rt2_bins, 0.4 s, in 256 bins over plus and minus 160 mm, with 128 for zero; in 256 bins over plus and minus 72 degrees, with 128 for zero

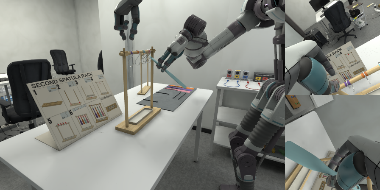R 547 269 302, 55 -13 -83, 23 97 1, 15, tips 21 40 153, 30 76 154, 5 76 154. L 695 375 450, 0 0 -100, -98 19 0, 7, tips 22 -38 153, 24 -77 155, 8 -54 93. Base. Camera 420 1089 420, 27 -91 -30, -96 -28 -1

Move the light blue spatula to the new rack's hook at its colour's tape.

0 133 127 128 128 129 129 255 128 128 128 128 128 128 128 128 128 128 128 128 128 128 128 242 128 128 128 128 128 128 128 128 128 128 128 128
